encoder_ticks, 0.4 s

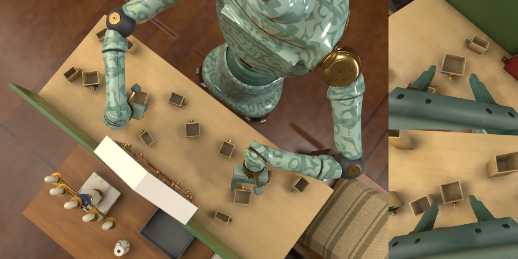R joints 85 30 -80 73 136 -137 -105, 528 -228 66, -34 -12 -93, -33 94 0, 70. L joints 65 50 -68 119 72 -118 130, 530 278 71, 49 28 -82, 50 -87 0, 76. Torso joints 254. Base. Camera 569 84 1335, -8 -6 -100, -62 79 0
3018,2390,1142,2875,3599,486,858,70,2789,2621,1273,3404,2865,710,3525,76,254,0,0,2048

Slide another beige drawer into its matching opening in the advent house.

2959,2383,1168,2860,3521,524,815,70,2749,2612,1260,3359,2781,787,3482,76,254,0,0,2048
